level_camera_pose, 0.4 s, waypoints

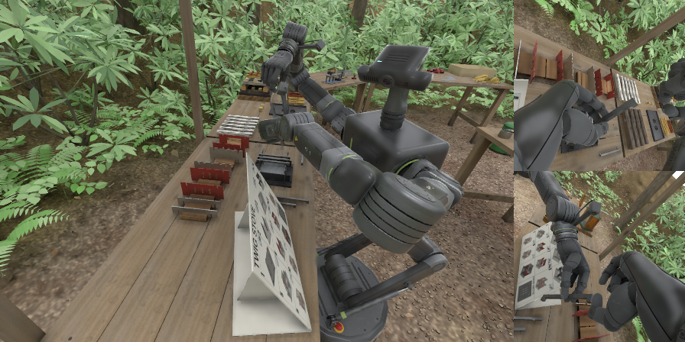R 69 223 781, -13 96 -23, -48 -27 -84, 7, tips 18 31 106, 18 63 108, 7 43 74, -10 40 66, -22 39 60. L 76 309 750, 33 24 91, 89 -39 -22, 3, tips 15 -38 124, 23 -56 126, 6 -55 125, -10 -42 56, -22 -42 51. Base. Camera 644, 2 56 83, 100 -4 0
R517556445487596477452473416007t500500500i500500500m500500500r500500500l500500500 L519577437533524591589461478003t500500500i500500500m500500500r500500500l500500500 B500500500

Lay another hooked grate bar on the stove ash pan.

R518554446487596477452474416008t500499500i500499500l500500499 L519577438533524591589461478000t502484494i498508497m500508496l501501501
